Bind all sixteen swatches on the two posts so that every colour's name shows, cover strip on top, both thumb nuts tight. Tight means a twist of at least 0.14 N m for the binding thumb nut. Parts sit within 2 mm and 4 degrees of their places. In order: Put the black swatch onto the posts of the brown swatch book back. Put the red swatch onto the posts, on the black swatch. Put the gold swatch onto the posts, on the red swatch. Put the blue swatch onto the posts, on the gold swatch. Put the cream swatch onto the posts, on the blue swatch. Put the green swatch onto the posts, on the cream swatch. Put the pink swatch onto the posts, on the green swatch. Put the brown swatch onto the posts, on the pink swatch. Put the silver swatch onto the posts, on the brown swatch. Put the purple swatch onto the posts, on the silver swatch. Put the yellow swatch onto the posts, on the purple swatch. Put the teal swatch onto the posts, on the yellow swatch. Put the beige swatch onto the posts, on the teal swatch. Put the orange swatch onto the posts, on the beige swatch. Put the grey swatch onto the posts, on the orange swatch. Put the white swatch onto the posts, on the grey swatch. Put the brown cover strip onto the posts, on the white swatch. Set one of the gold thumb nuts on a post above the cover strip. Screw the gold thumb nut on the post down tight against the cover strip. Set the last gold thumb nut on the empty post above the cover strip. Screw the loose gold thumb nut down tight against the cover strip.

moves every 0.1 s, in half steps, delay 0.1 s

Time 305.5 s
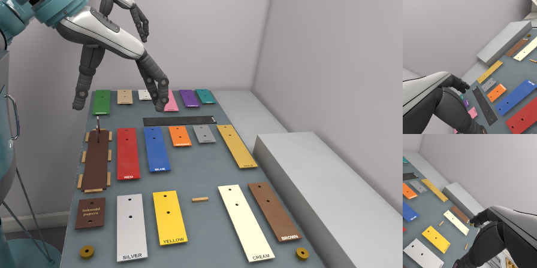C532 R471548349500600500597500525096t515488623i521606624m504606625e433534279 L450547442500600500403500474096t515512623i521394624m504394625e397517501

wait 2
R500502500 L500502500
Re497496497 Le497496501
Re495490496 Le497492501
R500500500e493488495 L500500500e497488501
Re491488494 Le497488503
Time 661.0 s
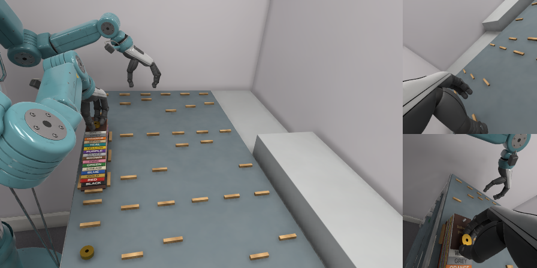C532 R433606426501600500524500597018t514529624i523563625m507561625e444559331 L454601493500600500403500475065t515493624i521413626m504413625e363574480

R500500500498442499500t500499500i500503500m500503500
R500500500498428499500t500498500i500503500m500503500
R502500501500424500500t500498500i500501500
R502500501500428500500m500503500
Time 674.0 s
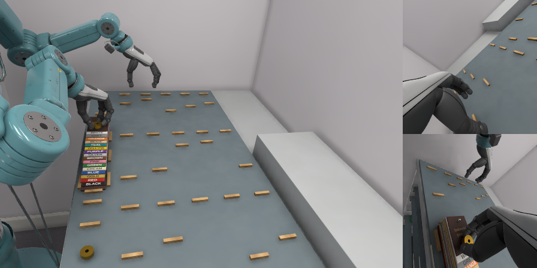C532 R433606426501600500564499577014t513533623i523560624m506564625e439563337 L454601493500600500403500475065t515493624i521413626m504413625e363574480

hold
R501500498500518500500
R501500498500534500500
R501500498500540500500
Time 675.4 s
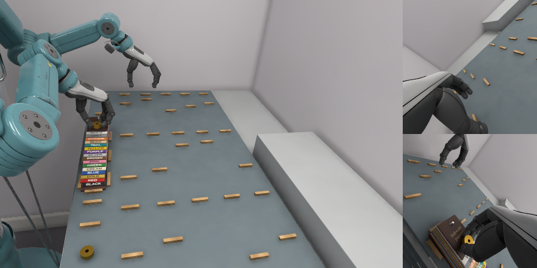C532 R433606426501600500590499543014t512533623i523559624m507565625e431568345 L454601493500600499403500475065t515493624i521413626m504413625e363574480

hold
R500500500500500500500
Rt511530487
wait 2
Rt511528488i499491496
Rt505514495i499495498m499490496
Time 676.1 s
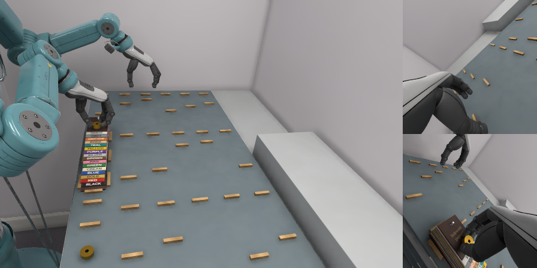C532 R432606426501600501590499544014t514533624i523558624m507565625e431568345 L454601493500600500403500475065t515493624i521413626m504413625e363574480

Rt499500500i500501500m500500501
Rt500499500m500501500
Rt500499500i500502500m500502500
Rt501499499i500502500m500502499
Rt501498499i500503500m500503499
Rt502492500i500509501m500505500
Rt502493501i500509501m500503500
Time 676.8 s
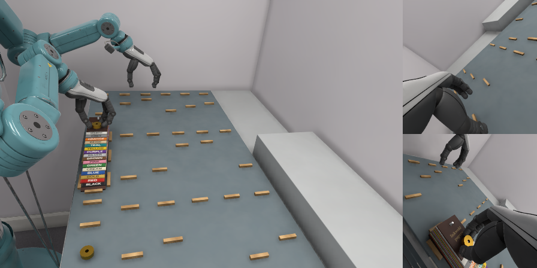C532 R433606426501600501590499544021t513529623i523562624m507568625e431568345 L454601493500600500403500475065t515493624i521413626m504413625e363574480

Rt501496501i501506501
hold
hold
R501484496500502500500t501497500i500503500m500503500
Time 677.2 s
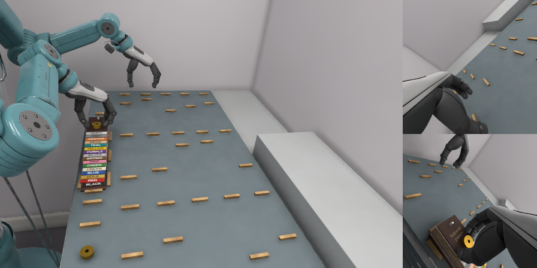C532 R433606426501600501590499544033t514523624i524570625m507571625e431568345 L454601493500600500403500475065t515493624i521413626m504413625e363574480

R503468488e519484501
R508468469498504499500e534478485
R515478446498506499500e532488461
R520494422499506502500e524500432
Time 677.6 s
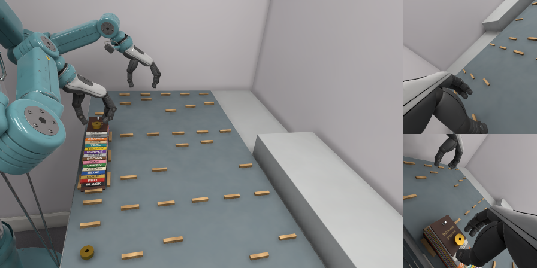C532 R434600422501600500591499541039t515520624i524573625m507574625e434565344 L454601493500600499403500475065t515493624i521413626m504413625e363574480

R522506406499508502500e517506412
R523510397500508500500e513504402
R524510395498508499500e509500396
R526512394497508501500e505492394
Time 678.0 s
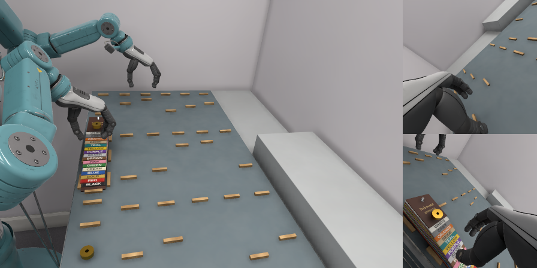C532 R438601401501600501593499537039t515520624i524573625m507574625e438566326 L454601493500600499403500475065t515493624i521413626m504413625e362574480

R526512394499510502500e496490391
R526510394500510500500e484488388
R526510396498508499500
R524512395497508501500
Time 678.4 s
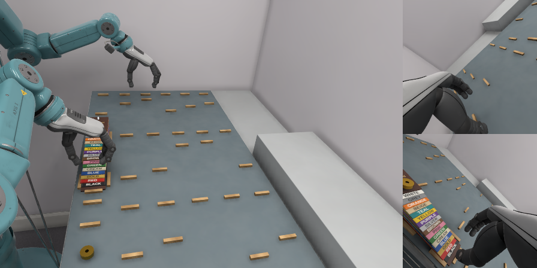C532 R444603379500600500595499530039t515520624i524573625m507574625e437564303 L454601493500600499403500475065t515493624i521413626m504413625e362574480

R526510394500508500500
R526510394500508500500e471442394
R524510395498508499500e467436403
R524510400497508501500e463434413
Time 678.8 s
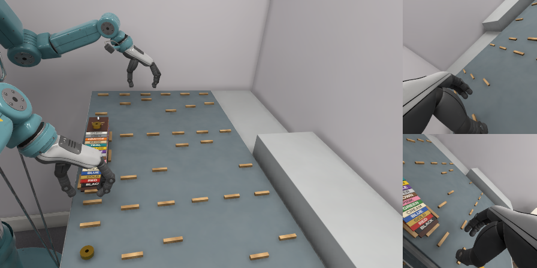C532 R450606356500600500597500525039t515520624i524573625m507574625e432554279 L454601493500600499403500475065t515493624i521413626m504413625e362574480

R523510404499508502500e461434424
R520512417500508500500e465442441
R515516435500506500500
R510522459
